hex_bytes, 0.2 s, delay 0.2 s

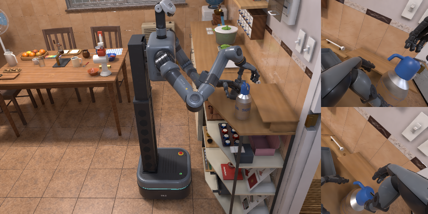R 467 764 1376, 0 100 1, 98 -1 18, 62, tips 17 7 124, 27 86 125, 6 86 125, -16 86 121. L 427 898 1443, 44 49 -75, -86 -1 -51, 96, tips 17 13 122, 29 -106 123, 6 -107 125, -18 -107 121. Base. Camera 1036, -4 56 83, 100 6 0

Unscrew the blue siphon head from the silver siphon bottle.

7FB7F88DB8008008005AE80080080080080080080080080080080080084A7FC932800800800000800800800800800800800800800800800800800800800
